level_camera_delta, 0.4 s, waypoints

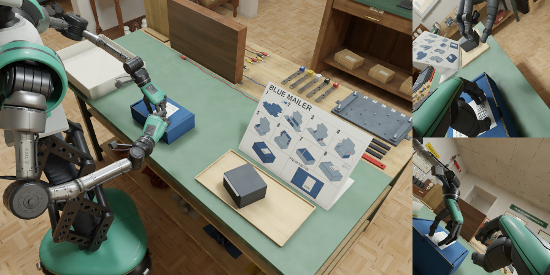R -171 860 930, 24 64 73, 21 -77 60, 23, tips 16 28 125, 24 65 126, 6 65 125, -10 40 66, -21 39 59. L -213 939 1075, 1 100 0, -79 1 62, 33, tips 14 -22 124, 24 -71 125, 6 -70 125, -10 -40 66, -22 -39 60. Base. Camera 1847, 0 71 71, 100 0 0

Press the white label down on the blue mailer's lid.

R500500500500500500501t500500500i500500500m500499499r500500500l500500500 L501506500502500503498t502498500i500500500m500500500r500500500l500500499 B500500500
